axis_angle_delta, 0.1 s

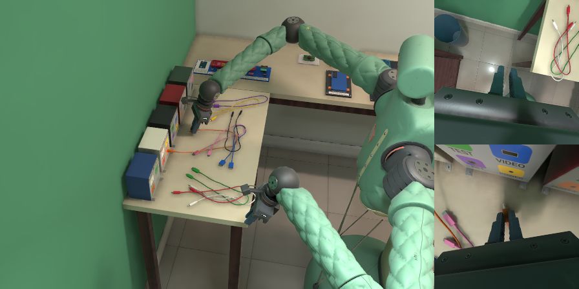R 855 -204 26, 31 15 -94, 42 -91 0, 10. L 556 377 199, 43 -1 -91, -2 -100 0, 12. Base. Camera 519 1299 1366, 11 -72 -68, -99 -16 1

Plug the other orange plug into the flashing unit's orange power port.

right position: 0.5 -2.2 1.8; rotation: -0.03 -0.01 -1.00 7.1; gripper: 0.0
left position: -0.1 0.0 0.1
